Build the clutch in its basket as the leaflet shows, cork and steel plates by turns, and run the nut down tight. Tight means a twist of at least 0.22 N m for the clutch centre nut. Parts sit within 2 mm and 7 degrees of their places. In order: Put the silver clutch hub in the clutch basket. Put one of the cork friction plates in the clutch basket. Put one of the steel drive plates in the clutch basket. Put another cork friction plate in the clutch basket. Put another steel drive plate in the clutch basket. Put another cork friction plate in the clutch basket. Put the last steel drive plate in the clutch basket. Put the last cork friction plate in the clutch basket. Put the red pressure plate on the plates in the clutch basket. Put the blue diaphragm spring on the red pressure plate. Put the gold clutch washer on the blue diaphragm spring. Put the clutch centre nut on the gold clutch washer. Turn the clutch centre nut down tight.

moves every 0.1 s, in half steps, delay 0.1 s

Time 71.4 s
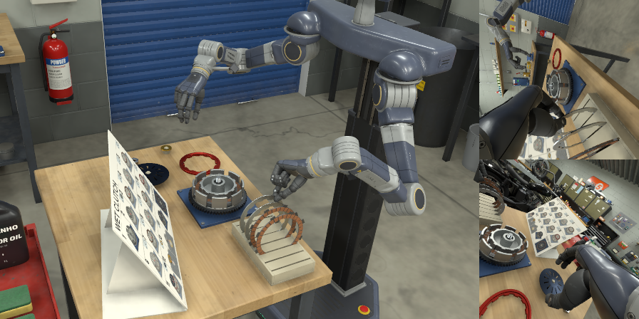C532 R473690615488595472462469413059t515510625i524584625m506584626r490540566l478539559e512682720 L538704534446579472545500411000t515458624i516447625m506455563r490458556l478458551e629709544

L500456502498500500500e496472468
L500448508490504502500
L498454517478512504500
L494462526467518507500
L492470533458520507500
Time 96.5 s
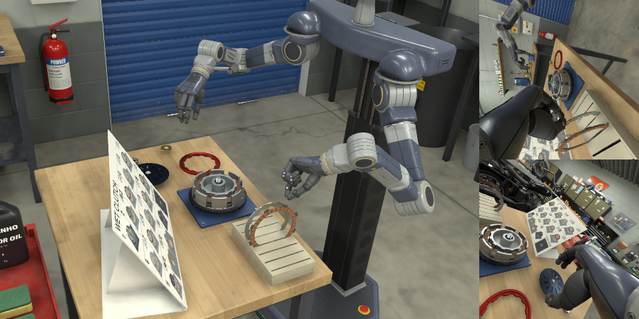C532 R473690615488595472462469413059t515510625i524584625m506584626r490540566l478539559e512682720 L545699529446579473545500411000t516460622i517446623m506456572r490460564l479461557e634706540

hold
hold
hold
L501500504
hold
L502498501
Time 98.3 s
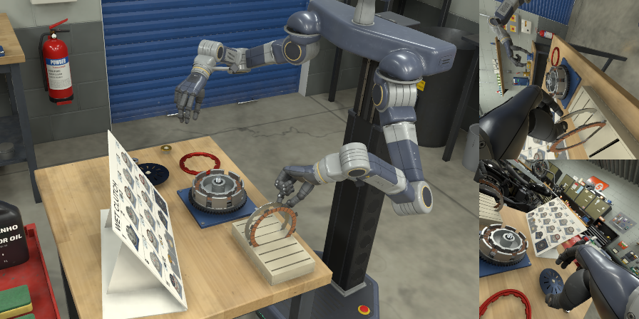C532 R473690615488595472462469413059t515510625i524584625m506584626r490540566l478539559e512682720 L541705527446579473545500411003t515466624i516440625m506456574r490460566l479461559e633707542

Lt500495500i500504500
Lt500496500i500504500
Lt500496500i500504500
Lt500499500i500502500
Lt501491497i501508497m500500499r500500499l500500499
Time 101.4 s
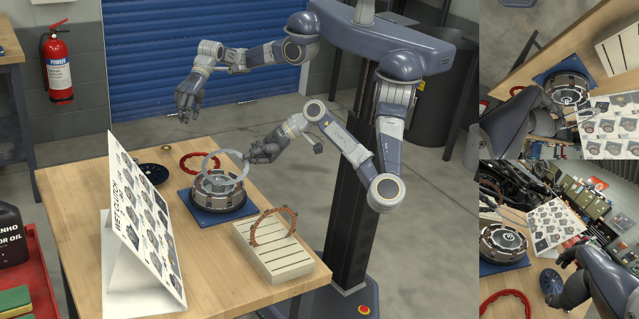C532 R473690616488595472462469413059t515510625i524584625m506584626r490540566l478539559e512682720 L517698570408505462508405469000t515458624i516447625m507455563r490458556l478458551e609696530

L490548517476512504500
L496532509484508502500
L499514504
hold
L502498501
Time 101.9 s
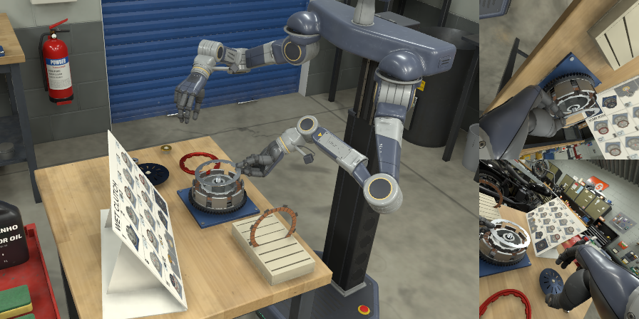C532 R473690616488595472463469413059t515510625i524584625m506584626r490540566l478539559e512682720 L513708575404495471509401488000t515458624i516447625m507455563r490458556l478458551e608696531

hold
L502500501
L502512501500492500500
L504524501500484502500
L504522501500486502500t504480492r500499500
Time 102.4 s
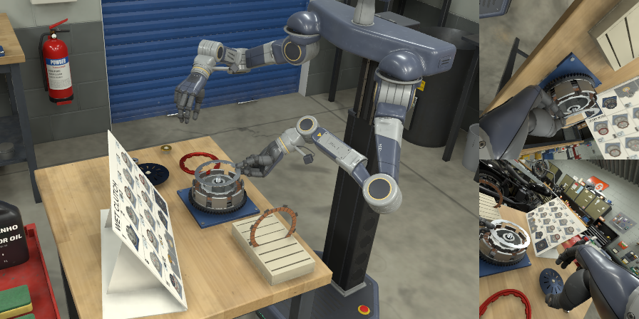C532 R473690616488595472462469413059t515510625i524584625m506584626r490540566l478539559e512682720 L513710575405495469509401488000t515458624i516447625m507455563r490458556l478458551e608698532

L502514501
L502508500
hold
hold
hold
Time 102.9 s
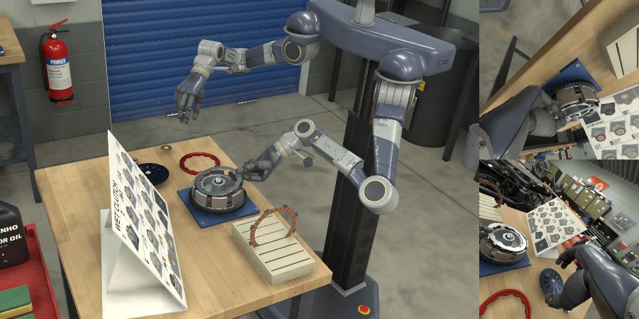C532 R473690616488595472462469413059t515510625i524584625m506584626r490540566l478539559e512682720 L513713575407495463510401489000t515459624i516447625m507455563r490457556l478458551e607700535

L502506500497500503500
L502514500494500508500
L501518498494500510500
L501516498496500507500t504478490
L504510499498500500500
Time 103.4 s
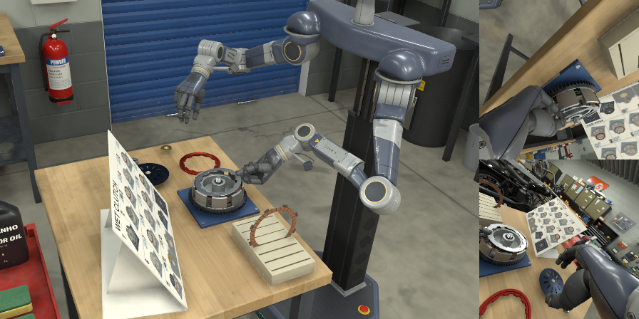C532 R473690616488595472462469413059t515510625i524584625m506584626r490540566l478539559e512682720 L513716575408490463514401492000t515459624i516447625m507455563r490457556l478458551e609701535

L506506499502500493500
L504504499507500486500
L503502497509500479500
L503500497511500477500
L501500498511500479500i503516492
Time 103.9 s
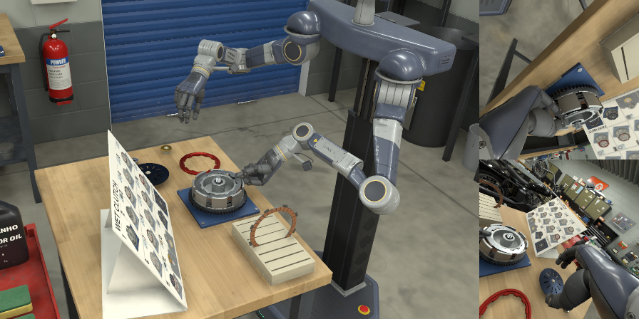C532 R473690616488595472462469413059t515510625i524584625m506584626r490540566l478539559e512682720 L513717575407498463506401488000t515460625i517449625m507455563r490457556l478458551e607701535

L501498498507500486500
hold
Li503518492
hold
Lt503483494i502514494
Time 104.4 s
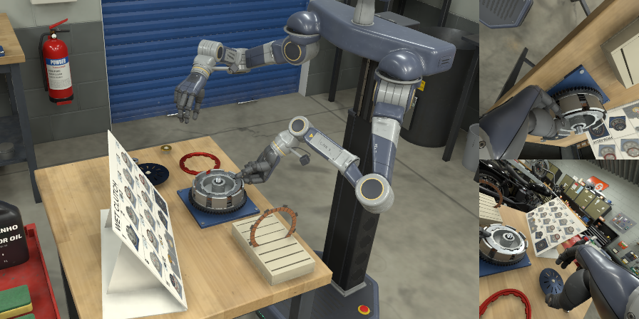C532 R473690616488595472462469413059t515510625i524584625m506584626r490540566l478539559e512682720 L513718575407510463496401483000t515458624i517448625m507455563r490457556l478458551e604699534

Lt501494498i501505498
L504496501t501501500i501500500
L518496506t501502500i501498500
L535492514504498499500t501499500i501501500
L550466516514490498500t500500499i501500500
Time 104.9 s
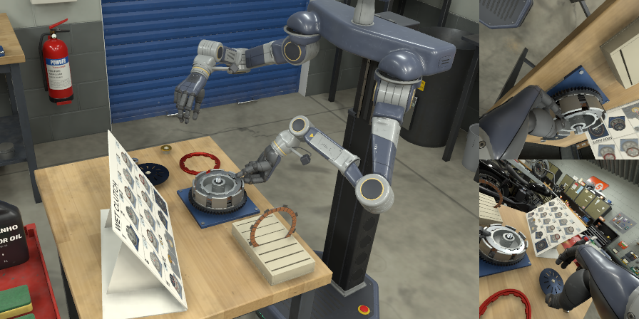C532 R473690616488595472462469413059t515510625i524584625m506584626r490540566l478539559e512682720 L515718575408510463495401483000t515460624i517445626m507455563r490457556l478458551e605699534

L554436509526482495500t500503500i500497500
L549424491537476493500t500507500i499494500m500501504r500501504l500501501
L543424468545470491500t500507500m500500506l501503503
L539430449547468490500i499496500m500503506r500503504l500501504
L536438437547468490500i499498500m500501506r500501505l500501503
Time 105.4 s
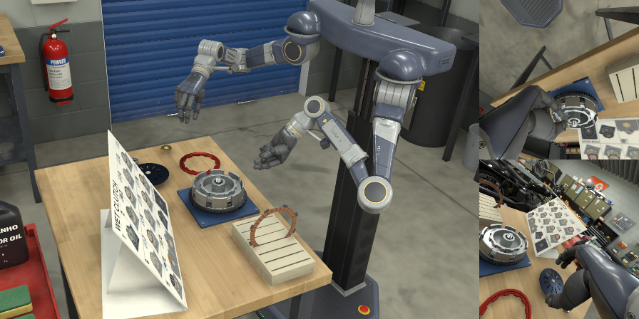C532 R473690616488595472462469413059t515510625i524584625m506584626r490540566l478539559e512682720 L528703574416527453495410457002t515465624i517441625m507456566r490458559l478459552e605703537

L532442432547468490500m500500505r500501505l500500502e511474472
L532446430547468490500i499499500r500500504l501502503e526448448
L529452427547468490500l501502503e545440441
L526462425547468492500m500500501r500500502l501501503e561444449
L524472424547468492500r500500501e569454462
